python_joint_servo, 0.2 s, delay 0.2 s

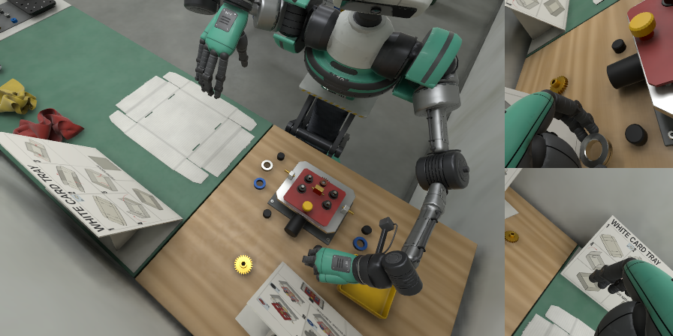R joints 120 52 -66 110 85 -104 54, 463 -179 359, 0 0 -100, 100 0 0, 96, tips 15 -12 123, 21 106 124, 4 106 125, -13 107 122, -28 104 102. L joints 74 33 -45 56 87 -85 -60, 633 217 56, -1 0 -100, -28 96 1, 33, tips 15 -22 124, 24 -70 125, 6 -70 125, -10 -43 56, -22 -42 51. Torso joints 219. Base. Camera 833 103 766, -42 -24 -87, -54 84 3
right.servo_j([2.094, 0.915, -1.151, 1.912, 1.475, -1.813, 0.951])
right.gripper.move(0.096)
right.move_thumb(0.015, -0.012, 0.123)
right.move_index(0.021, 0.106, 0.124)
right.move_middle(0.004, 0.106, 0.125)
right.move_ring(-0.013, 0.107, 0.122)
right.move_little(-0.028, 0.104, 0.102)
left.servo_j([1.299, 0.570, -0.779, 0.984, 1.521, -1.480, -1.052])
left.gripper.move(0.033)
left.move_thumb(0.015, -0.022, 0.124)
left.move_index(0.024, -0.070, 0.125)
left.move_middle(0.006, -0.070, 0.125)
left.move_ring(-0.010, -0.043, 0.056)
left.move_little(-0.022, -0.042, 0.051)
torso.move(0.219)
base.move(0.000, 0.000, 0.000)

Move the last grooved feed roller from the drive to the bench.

left.servo_j([1.231, 0.559, -0.777, 0.962, 1.505, -1.415, -1.107])
left.gripper.move(0.034)
left.move_thumb(0.015, -0.021, 0.124)
left.move_index(0.024, -0.071, 0.125)
left.move_middle(0.006, -0.071, 0.125)
left.move_little(-0.021, -0.041, 0.051)
